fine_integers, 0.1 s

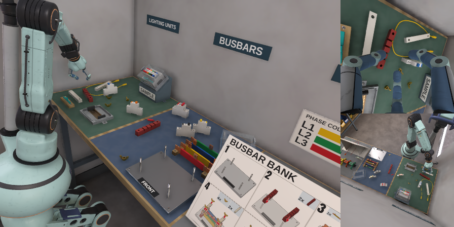R 283 342 148, 37 40 -84, 92 -23 30, 49, tips 0 -33 147, 28 16 147, -28 16 147. Base. Camera -182 -890 654, 60 63 -50, 75 -65 9
28325,34173,14830,-22577,-19024,-8669,4940,0,-3265,14660,2837,1632,14676,-2840,1622,14672,0,0,0

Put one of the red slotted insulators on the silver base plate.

28144,34206,14867,-22575,-19032,-8693,4993,0,-3287,14666,2812,1696,14651,-2902,1689,14648,2515,313,108
